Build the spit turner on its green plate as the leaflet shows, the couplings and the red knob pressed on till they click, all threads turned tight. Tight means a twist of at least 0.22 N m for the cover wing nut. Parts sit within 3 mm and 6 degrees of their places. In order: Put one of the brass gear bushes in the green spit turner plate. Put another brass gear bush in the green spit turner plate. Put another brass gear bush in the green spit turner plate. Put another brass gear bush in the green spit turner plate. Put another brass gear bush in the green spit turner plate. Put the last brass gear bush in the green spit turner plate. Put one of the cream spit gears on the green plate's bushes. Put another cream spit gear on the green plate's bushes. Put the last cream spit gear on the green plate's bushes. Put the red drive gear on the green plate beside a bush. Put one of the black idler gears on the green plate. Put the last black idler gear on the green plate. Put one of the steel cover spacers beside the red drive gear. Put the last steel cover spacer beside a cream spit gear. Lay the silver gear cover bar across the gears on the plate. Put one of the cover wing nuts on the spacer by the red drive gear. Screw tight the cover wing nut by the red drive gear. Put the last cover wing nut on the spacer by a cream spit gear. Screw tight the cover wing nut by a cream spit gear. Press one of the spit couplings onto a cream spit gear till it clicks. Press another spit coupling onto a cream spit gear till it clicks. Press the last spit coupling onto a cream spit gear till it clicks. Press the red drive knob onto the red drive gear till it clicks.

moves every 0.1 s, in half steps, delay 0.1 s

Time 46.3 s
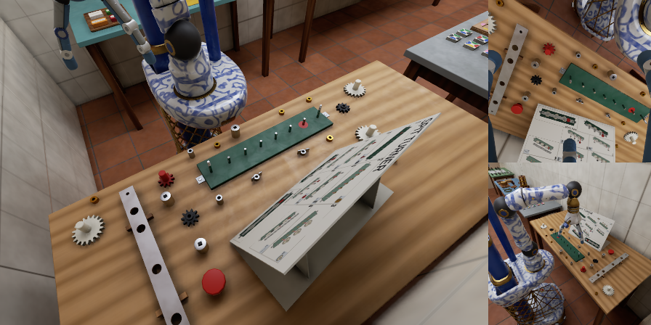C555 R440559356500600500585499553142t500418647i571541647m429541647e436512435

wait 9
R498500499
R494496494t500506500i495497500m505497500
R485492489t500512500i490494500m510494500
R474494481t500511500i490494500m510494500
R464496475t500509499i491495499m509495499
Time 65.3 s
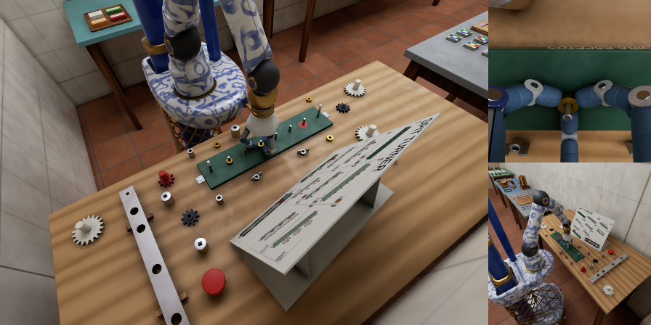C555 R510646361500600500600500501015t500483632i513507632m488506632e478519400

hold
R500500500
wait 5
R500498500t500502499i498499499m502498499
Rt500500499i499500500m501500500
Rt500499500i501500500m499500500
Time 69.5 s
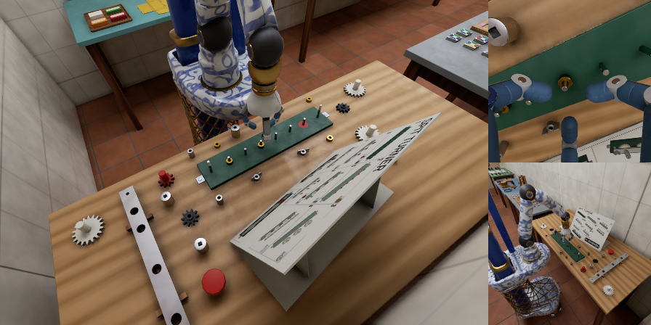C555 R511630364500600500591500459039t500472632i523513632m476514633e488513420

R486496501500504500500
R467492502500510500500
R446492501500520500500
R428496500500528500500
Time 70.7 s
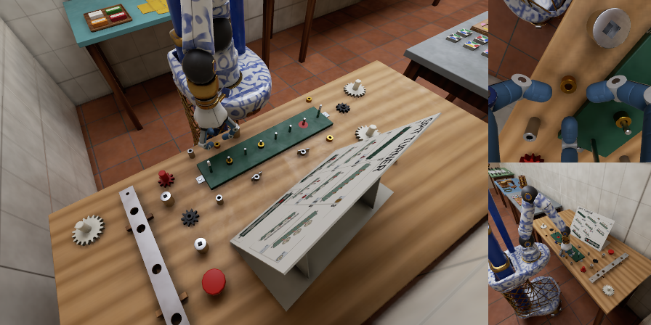C555 R475641366500600500553500415039t500472632i523513632m476514633e481513416

R500514500
hold
R500500500499500502500
hold
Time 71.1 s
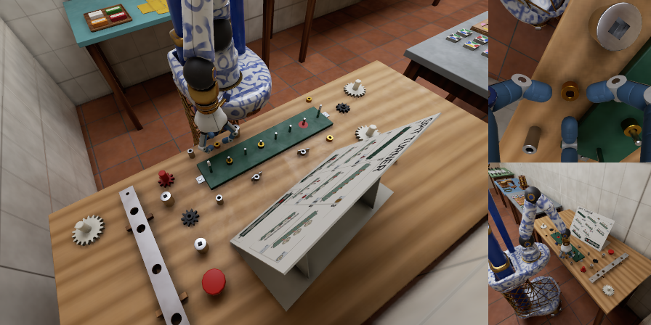C555 R474644366500600500552500414039t500472632i523513632m476514633e482515412

hold
R502508501t500504500i498499500m503499500
R502516504t500506500i496498500m505497500
R502518501
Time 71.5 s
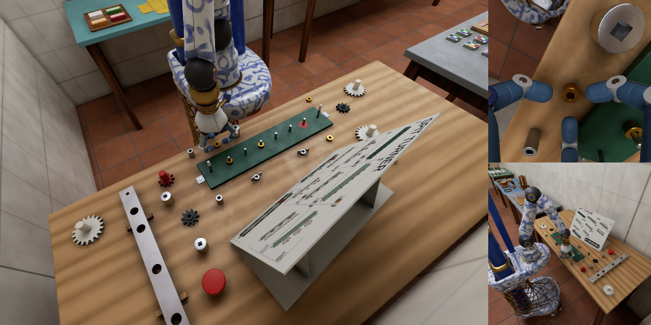C555 R474645366500600500552500414036t500474633i523513632m477513633e482515411

R502514501t500504500i496498500m505497500
R500512500i496498500m505497500
R500508500t500502500i496498500m505497500
Rt500503500i496498500m505497500
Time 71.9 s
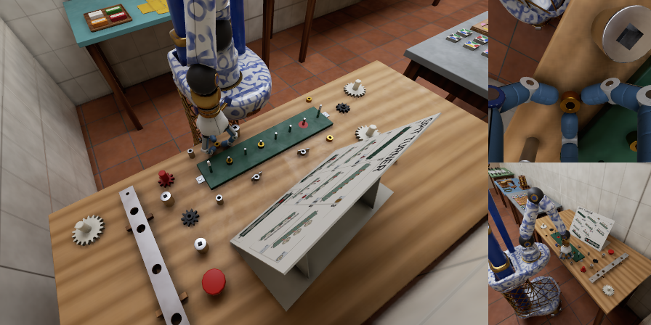C555 R475648366500600500552500414025t500479633i518510632m483510633e483516408

Rt500504500i496497500m505497500
Rt500504500i496497500m505497500
Rt500504500i496497500m505497499
Rt500500499i498499499m502499498
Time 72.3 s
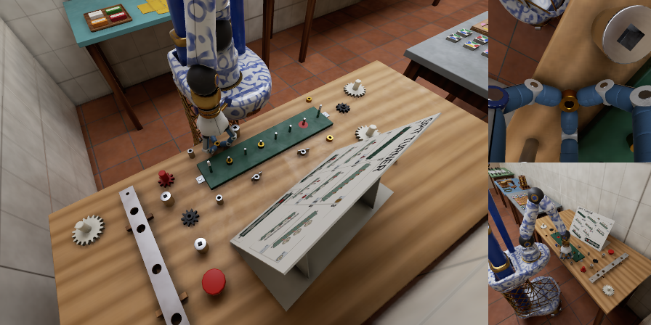C555 R475649366500600500552500414016t500483633i515508633m488507634e483516407

R500498500t500502498i496498497m504498496
R500490500t500503497i494497495m506497495
R500476500500496500500
R503460499500482500500i495498497m505498497
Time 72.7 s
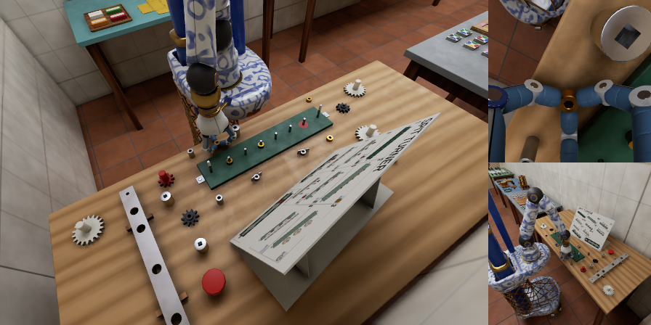C555 R475647366500600500552500414015t500483632i514507632m488506632e483516408

R507450495500466500500
R518446489500454500500
R531448486502444501500
R547460479502436501500
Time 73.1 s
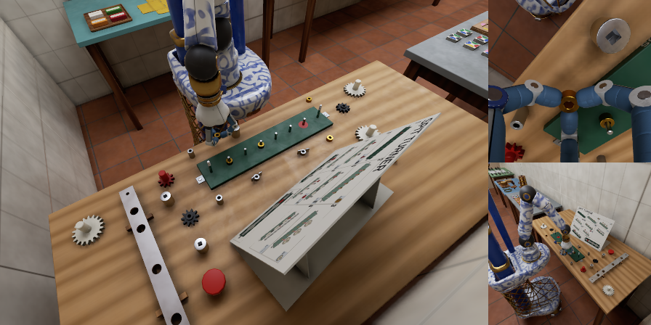C555 R477636365500600499573500432015t500483632i514508632m488506632e481513418

R557476473501434498500
R558492471501436498500
R558502471500442500500
R553510475500450500500
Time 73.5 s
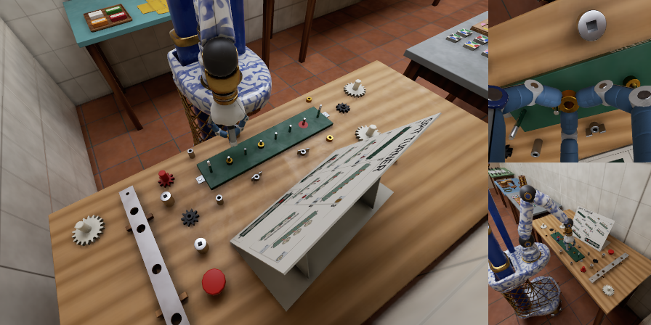C555 R489632359500600500597500474015t500483632i514508632m488506632e482513418

R543514481500460500500
R526518487499474497500
R513518494499486497500
R504512498
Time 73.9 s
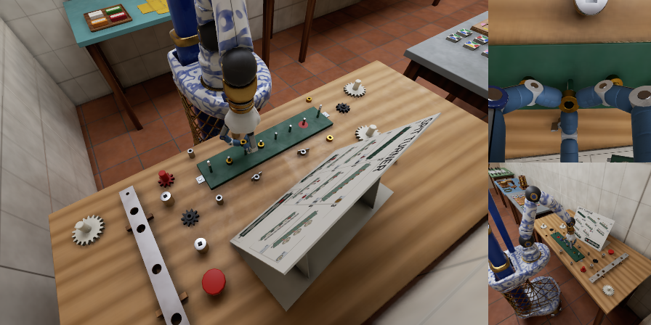C555 R497635355500600500600500500015t500483632i514508632m488506632e486515412

hold
R500500500500500500500
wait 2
R503502499
R504504498
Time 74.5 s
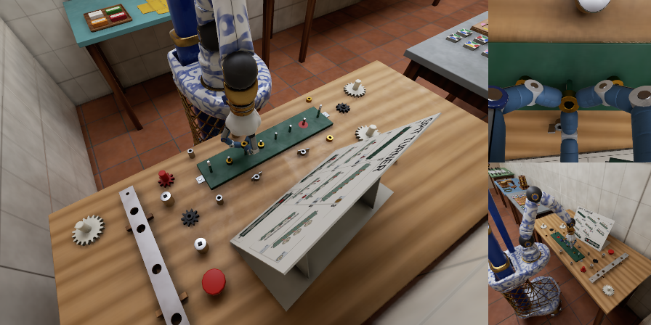C555 R497636355500600500600500502015t500483632i514508632m488506632e486516410

R502506497
R500508500
R500510500
R500510500
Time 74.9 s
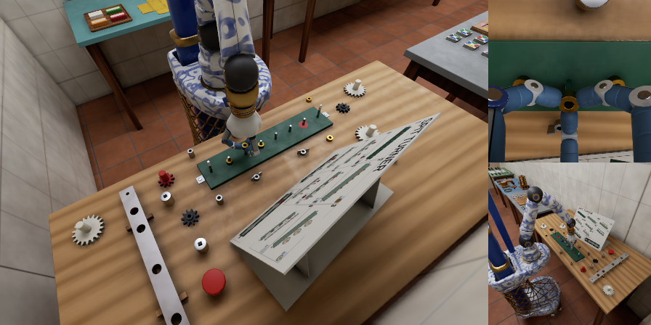C555 R498638354500600500600500501015t500483632i514508632m488506632e487516409

R500510500i495497497
R500510500
R500510500
R500510500
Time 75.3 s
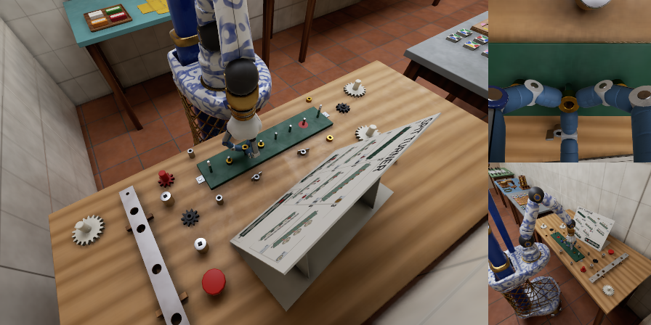C555 R498640354500600500600500501015t500483632i514508632m488506632e488517407

R500510500
R500510500
R499510502
R499510502
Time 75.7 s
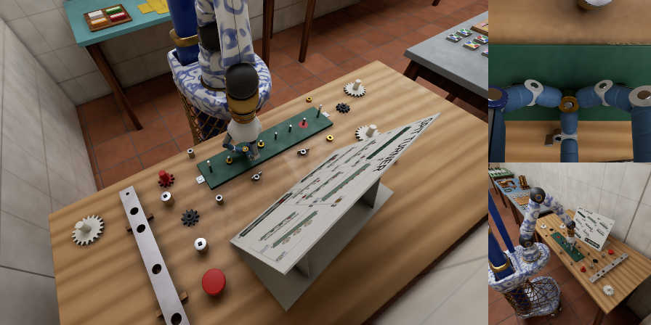C555 R498642354500600500600500501015t500483632i514508632m488506632e488518406

R500510500
R500510500
R500510500
R500508500
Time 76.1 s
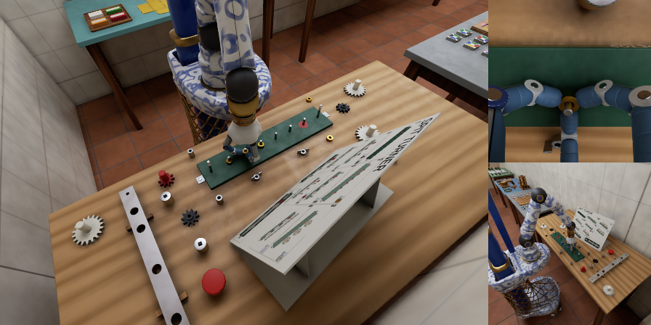C555 R498645354500600500600500501015t500483632i514508632m488506632e489519404

R500506500
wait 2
R500500500t500502499i496497497m503498498
R500498500t500501499i499499499m501499499
Rt500499500i501500500m499500500
Rt500499500i501501500m499501500
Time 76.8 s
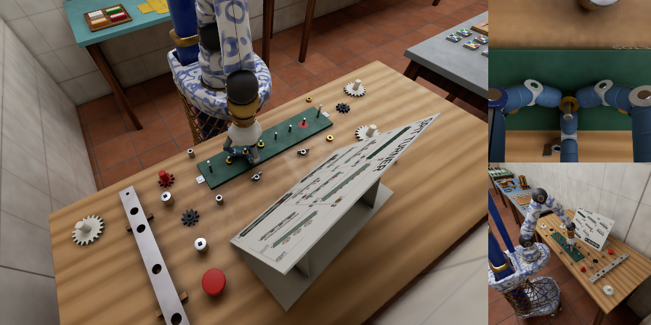C555 R498646354500600500600500501015t500483632i514507632m488506632e489519403

Rt500498500i501501500m499501500
R500496500t500497500i502501500m498502500
R500480500t500494500i505503500m494504500
R502464504t500492500i508505500m490506500
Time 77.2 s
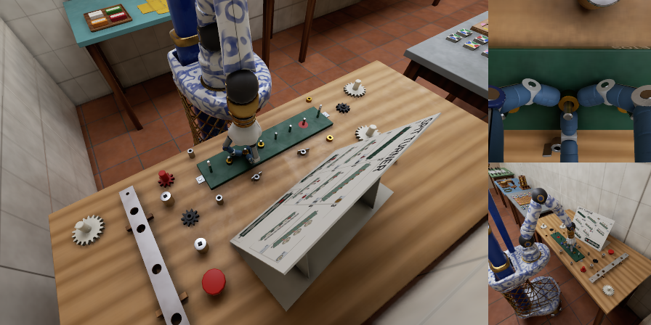C555 R498645354500600500600500501019t500480632i516509632m486507633e489519403

R521454516
R544452532
R572460551
R595474564m499501500
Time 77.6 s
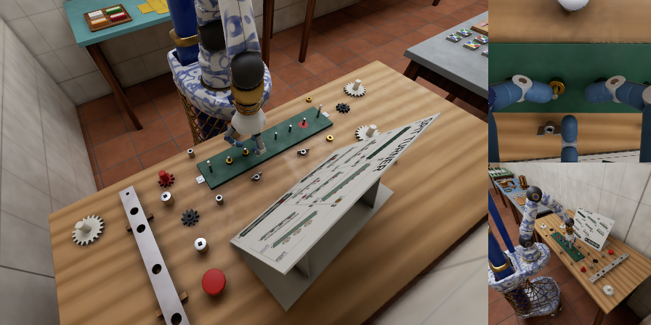C555 R503637358500600500600500501037t500473632i523513632m477513633e488515412

R609488563
R617496558t500500501
R621500547
R622500536
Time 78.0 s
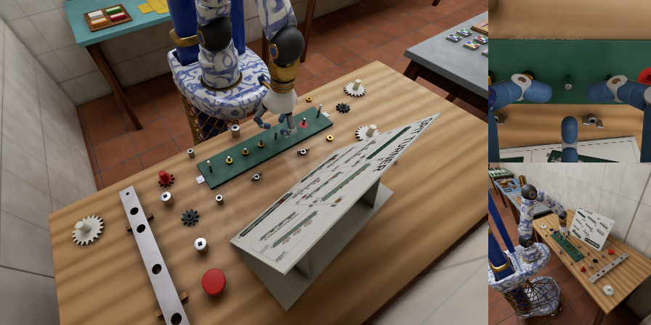C555 R525633370499600500600501501039t500472632i523513632m476514633e492514418

R628500523
R628502509
R629502493e576538477
R629502480
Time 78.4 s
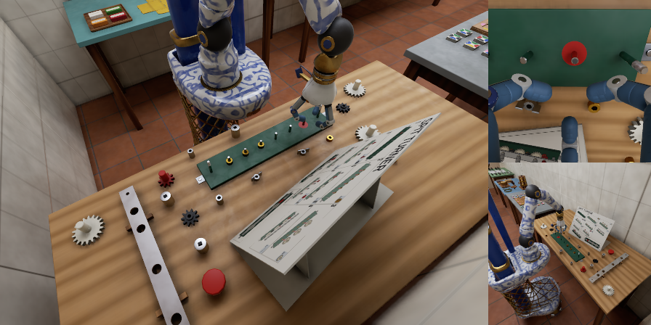C555 R552633375499600500600501501039t500472633i523513632m476514633e505519415

R627502464
R621502450
R617504438
R609508431
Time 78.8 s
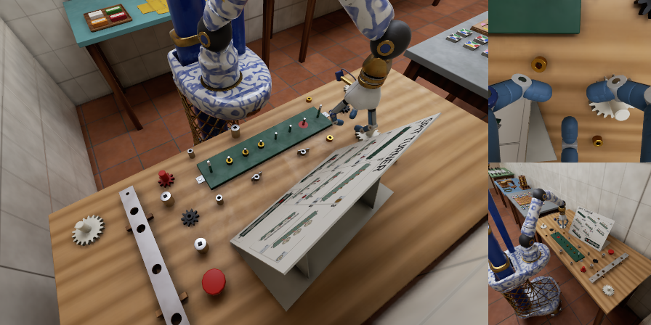C555 R579633368499600500600501502039t500472633i523513632m476514633e522530408

R598516425
R587524425
R565536436
R543542453
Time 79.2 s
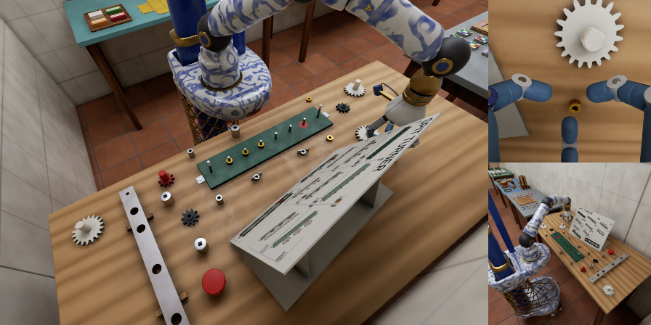C555 R601635353499600501600501502039t500472633i523513632m476514633e537553397

R523538472
R508530486
R500518496
R499506497
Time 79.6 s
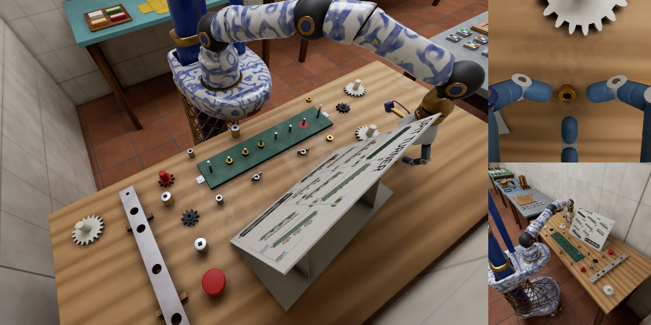C555 R607643347499600500600501502039t500472633i523513632m476514633e542567393

hold
hold
R499506497t500503500i498499500m502499500
R498512496t500506500i496498500m504498500
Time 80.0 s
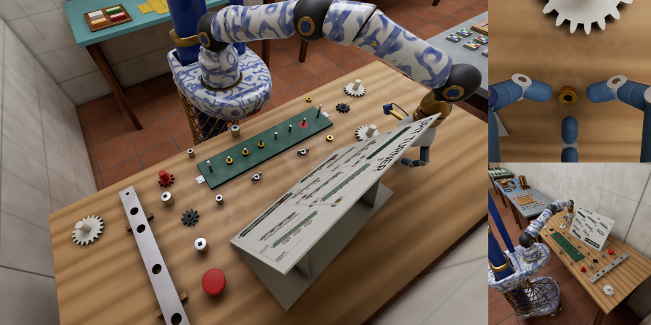C555 R607644347500600500600500502039t500472633i523513632m476514633e542567393

R499516495
R499516495t500504500i496498500m504497500
R499512497t500503500i496498500m504497500
R500508500t500503500i496498500m504497500
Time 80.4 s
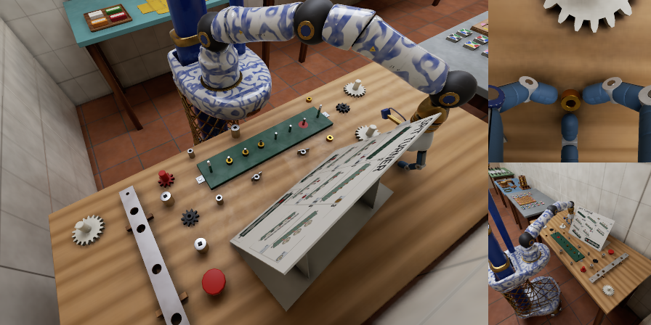C555 R607648346500600500600500502028t500478633i519511632m481511633e542569392

Rt500503500i496498500m505498500
R500502500t500504500i496497500m505498500
Rt500504500i496497500m505498500
Rt500504500i496497500m504497500
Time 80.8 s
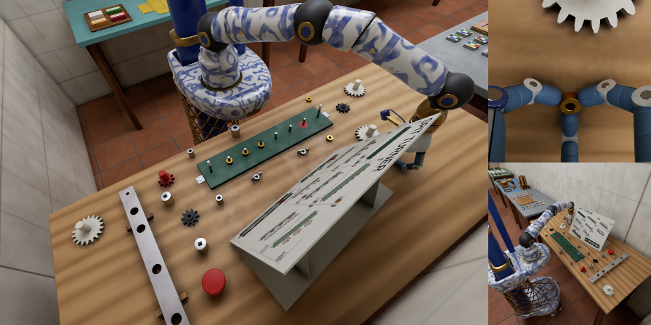C555 R607648346500600500600500502018t500482633i515509633m486508633e542570392

Rt500500499i499500499m501499499
R500498500t500502498i497499497m503498497
R500488500t500504496i494497495m506497495
R499472502t500504497i494497496
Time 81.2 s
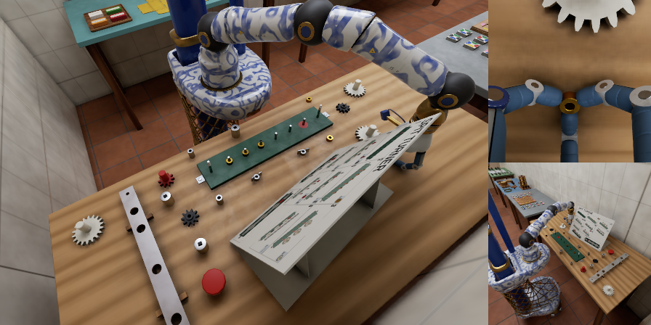C555 R607648346500600500600500502016t500483633i514508632m487507632e542570392

R492454509t500503498i495497498m505498497
R482444520
R465440537
R443446555
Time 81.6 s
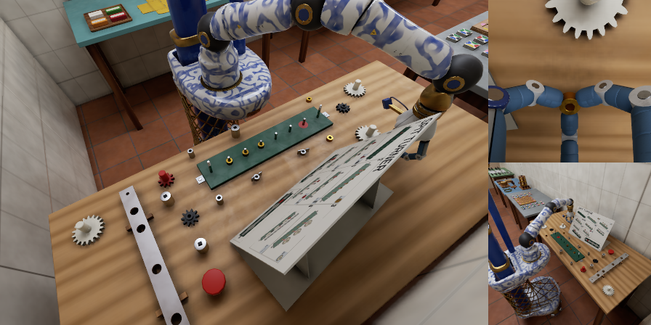C555 R604638349500600500600500502015t500484632i514507632m487507632e540561394

R424456567
R411468571
R400478565
R396486556
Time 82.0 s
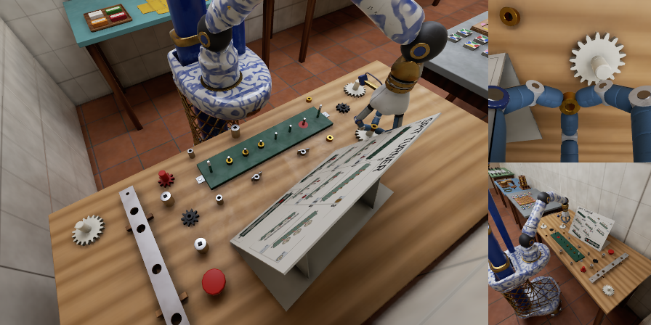C555 R587630363501600499600499502015t500484632i514507632m487507632e527537404

R391492546
R388496537
R387498525
R384498514
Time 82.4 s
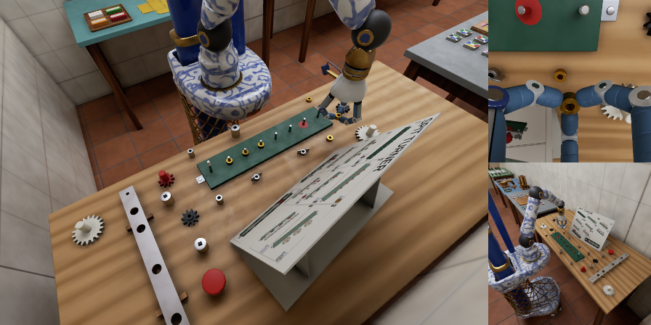C555 R564629373501600499600499502015t500484632i514507632m487507632e511522412

R382500501t500502499i495497496
R380502491
R387506483
R396512477
